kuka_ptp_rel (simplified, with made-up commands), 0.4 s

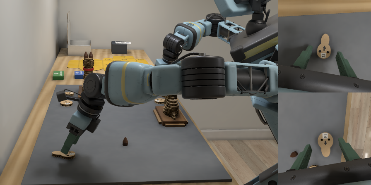R joints 144 55 -116 121 -99 86 119, 484 -310 67, 18 -25 -95, -81 -58 0, 67. L joints 141 53 -122 87 -93 52 37, 656 390 49, 44 1 -90, 2 -100 0, 59. Torso joints 328. Base. Camera 272 1290 515, 19 -94 -30, -98 -21 4

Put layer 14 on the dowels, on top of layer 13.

L: PTP_REL {A1 -2.76, A2 -1.05, A3 0.08, A4 -1.84, A5 -0.76, A6 -2.18, A7 0.11}
